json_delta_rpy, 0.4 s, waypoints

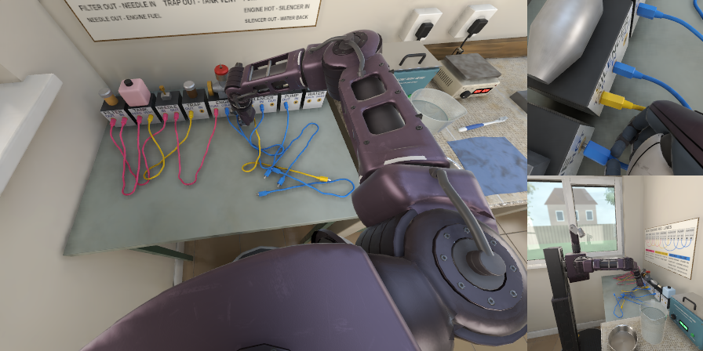R 615 -99 32, 55 47 -69, -21 -72 -66, 0, tips 14 31 90, 15 46 92, 5 38 53, -9 36 47, -18 35 43. Base. Head -19 62. Camera 107 -22 526, 44 -16 -88, -33 -94 0

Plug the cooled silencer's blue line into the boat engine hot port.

{"arm": {"position": {"x": 2.3, "y": -4.5, "z": 4.6}, "rotation": {"roll": 0.0, "pitch": -0.5, "yaw": 0.0}, "thumb": {"thumb_x": 2.2, "thumb_y": 10.2, "thumb_z": -5.4}, "index": {"index_x": 3.1, "index_y": -12.3, "index_z": -7.9}, "middle": {"middle_x": 0.0, "middle_y": 0.0, "middle_z": -0.1}, "ring": {"ring_x": 0.0, "ring_y": -0.2, "ring_z": -0.2}, "little": {"little_x": 0.3, "little_y": 0.0, "little_z": 0.2}}, "base": {"forward": 0.3, "left": -0.1, "turn_left": 0.0}, "head": {"pan": 0.1, "tilt": 0.0}}
